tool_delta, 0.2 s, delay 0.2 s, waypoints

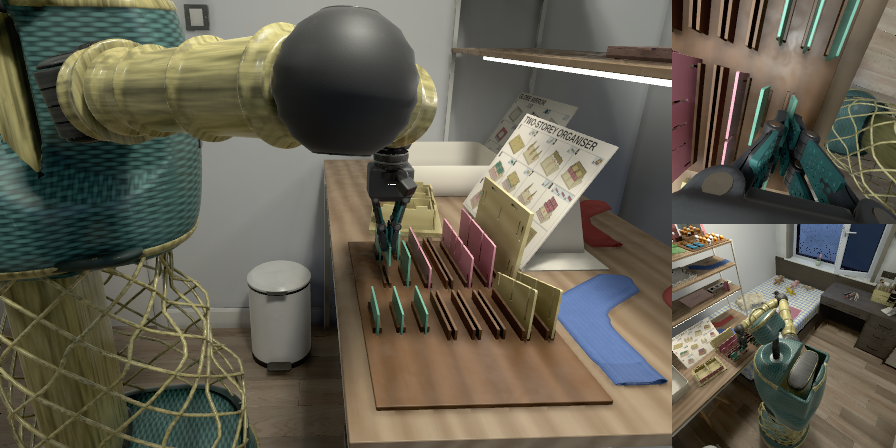R 102 367 856, 0 100 0, -100 0 -4, 3. Base. Camera 460, 0 37 93, 100 -1 0

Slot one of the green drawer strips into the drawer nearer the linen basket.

R431477450500500499497 B500500500
